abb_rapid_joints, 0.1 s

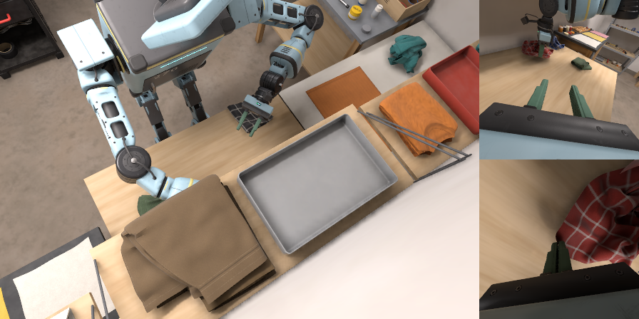R joints 106 13 -99 53 90 -71 -7, 644 -117 815, 6 5 -100, 74 -68 1, 2. L joints 63 68 -68 137 39 -16 21, 400 110 932, 45 -83 -34, -87 -49 1, 43. Torso joints 421. Base. Camera 762 -284 1988, -24 27 -93, 54 83 10
T_ROB_R: MoveAbsJ [105.9,13.0,-98.8,52.6,89.5,-71.5,-7.0], vmax, fine, tool0;
T_ROB_R: g_MoveTo 2.0;
T_ROB_L: MoveAbsJ [63.5,68.2,-67.9,137.0,39.4,-15.5,21.0], vmax, fine, tool0;
T_ROB_L: g_MoveTo 42.9;
Set_torso [421.3];
Set_base [0.0,0.0,0.0];

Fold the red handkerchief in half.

T_ROB_R: MoveAbsJ [106.3,14.7,-98.3,56.7,89.3,-71.0,-6.1], vmax, fine, tool0;
T_ROB_R: g_MoveTo 0.6;
Set_base [0.0,0.1,0.0];
